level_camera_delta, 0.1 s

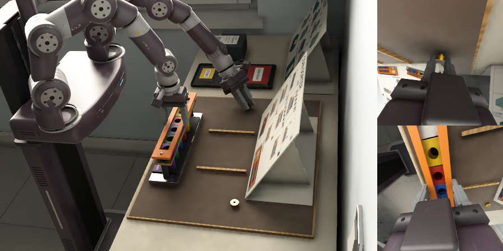R -160 939 1273, 0 100 1, 97 0 -24, 57. L 89 1036 1459, 43 81 -41, 69 1 72, 24. Base. Camera 1071, -7 60 80, 99 12 0

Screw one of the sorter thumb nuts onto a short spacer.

R500499500501500500492 L500502500500500500490 B500500500
